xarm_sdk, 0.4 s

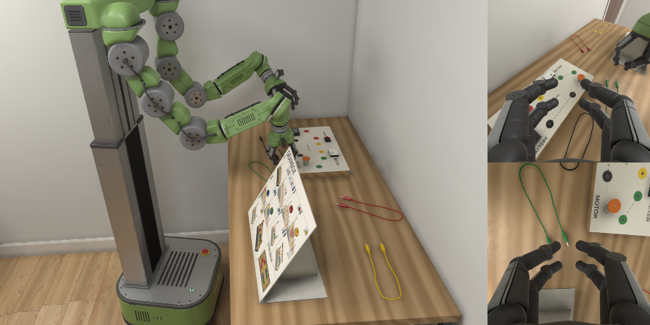R 556 -49 127, 4 24 -97, 95 30 12, 22, tips 18 -19 146, 18 19 147, -18 19 147, -18 -19 147. L 560 222 224, 61 -55 -57, -67 -74 0, 34, tips 18 25 146, 18 -25 146, -18 -25 146, -18 25 147. Base. Camera 688 -1484 980, -17 84 -51, 98 17 -5
right.set_servo_cartesian([555.9, -48.8, 127.1, 173.2, -12.1, 109.0])
right.set_gripper_position(149)
right.move_thumb(18.4, -19.3, 146.4)
right.move_index(18.4, 18.8, 146.8)
right.move_middle(-18.4, 18.8, 146.8)
right.move_ring(-18.4, -19.1, 146.8)
left.set_servo_cartesian([559.6, 221.5, 223.8, -179.7, -55.0, -42.4])
left.set_gripper_position(227)
left.move_thumb(18.4, 25.1, 146.5)
left.move_index(18.4, -24.6, 146.3)
left.move_middle(-18.4, -24.6, 146.3)
left.move_ring(-18.4, 24.8, 146.6)
base.move(0.0, 0.0, 0.0)

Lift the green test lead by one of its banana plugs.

right.set_servo_cartesian([567.8, -49.5, 75.0, 179.4, -0.4, 123.7])
right.set_gripper_position(148)
right.move_thumb(18.4, -18.9, 146.1)
right.move_index(18.4, 19.4, 146.6)
right.move_middle(-18.4, 19.4, 146.6)
right.move_ring(-18.4, -19.6, 146.6)
left.set_servo_cartesian([560.0, 221.9, 223.5, -179.7, -55.0, -42.5])
left.set_gripper_position(230)
left.move_thumb(18.4, 25.5, 146.5)
left.move_index(18.4, -24.9, 146.4)
left.move_middle(-18.4, -24.9, 146.4)
left.move_ring(-18.4, 24.8, 146.4)
